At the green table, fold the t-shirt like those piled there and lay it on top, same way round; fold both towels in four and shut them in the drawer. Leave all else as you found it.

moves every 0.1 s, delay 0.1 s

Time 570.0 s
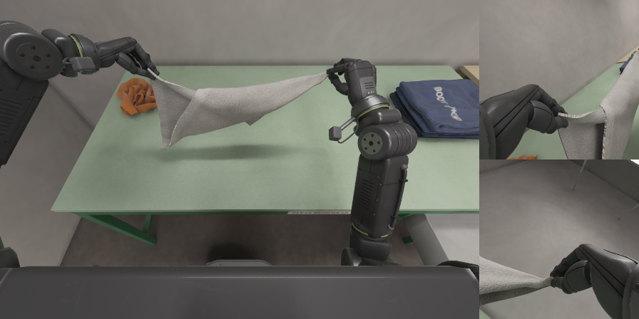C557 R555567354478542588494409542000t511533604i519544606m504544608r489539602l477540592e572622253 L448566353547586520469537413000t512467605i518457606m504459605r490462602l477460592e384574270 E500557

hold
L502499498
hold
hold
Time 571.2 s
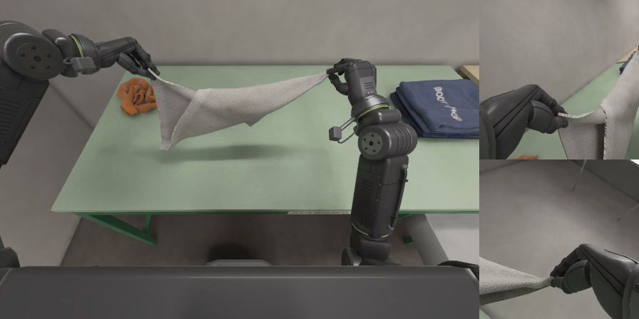C557 R555567354478542588494409542000t511533604i519544606m504544608r489539602l477540592e572621253 L449566353547586520469537413000t512467605i518457606m504459605r490462602l477460592e384574270 E500557

hold
hold
hold
hold
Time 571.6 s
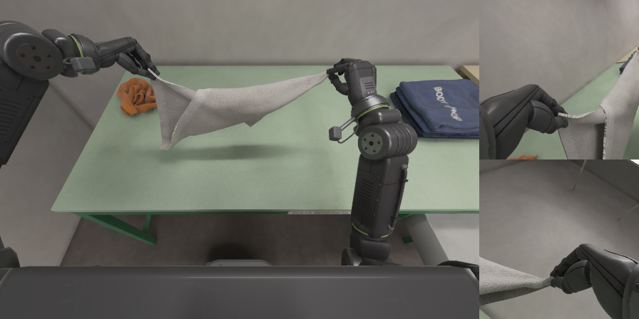C557 R555567354478542588494409542000t511533604i519544606m504544608r489539602l477540592e572621253 L449566353547586520469537413000t512467605i518457606m504459605r490462602l477460592e384574270 E500557

hold
hold
hold
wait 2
R499511500498497501500 L503486496504500499500
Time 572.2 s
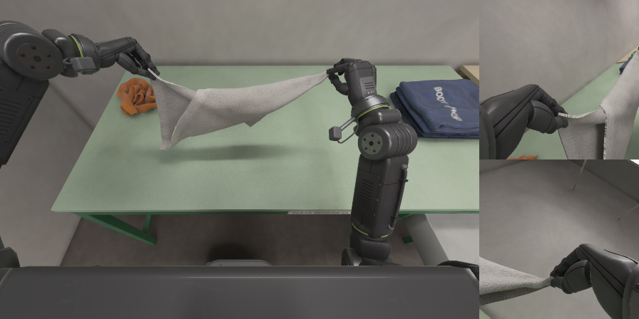C557 R555567354478542588494409542000t511533604i519544606m504544608r489539602l477540592e572621253 L449566353547586520469537413000t512467605i518457606m504459605r490462602l477460592e384574270 E500557

R498522500497494503500 L505473494508499499500
R496531500495491504500 L508462492511499499500
R495534500494490505500 L510458491513499499500
R493534500494490504500 L511457490513500500500
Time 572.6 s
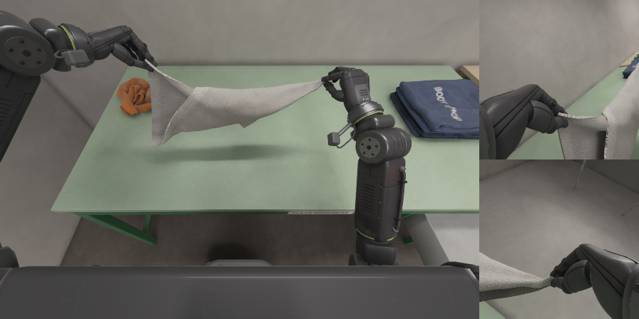C557 R554573354471545585493411545000t511533604i519544606m504544608r489539602l477540592e575621250 L450559352547584527470544416000t512467605i518457606m504459605r490462602l477460592e384573270 E500557

R491533501494490504500 L512458490513500500500
R489531501494490504500 L512459491513500499500
R488529501494490505500e520492495 L513460491513500499500
R487526501494490505500e519492499 L513461491514500499500
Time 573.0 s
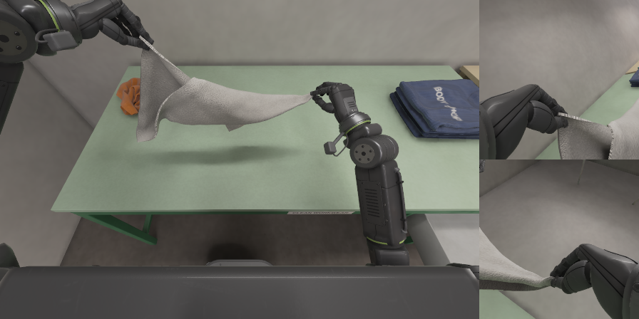C557 R550584355460548578492413549000t511533605i519544606m504544608r489539602l477540592e582619246 L453546350547579539470556423000t512467605i518456606m504459605r490462602l477460592e384571273 E500557

R486524501494489505500e519491502 L515462490514500499500
R485522501494489504500e519490505 L515463490514500499500
R484519502493489504500e518489507 L516464490513500499500
R483516502493490505500e516489510 L516466491512500499500
